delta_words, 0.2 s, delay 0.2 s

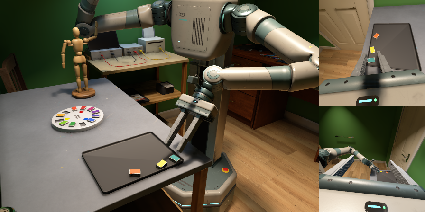R -112 -35 1095, 54 22 -81, -84 10 -53, 128. L 53 435 641, -52 67 -53, -72 0 69, 38. Base. Camera 495, 1 42 91, 100 -1 0

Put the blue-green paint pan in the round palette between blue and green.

R right 0 tipaway 0 L right 7 down 8 near 6 tipaway 0 B500500500
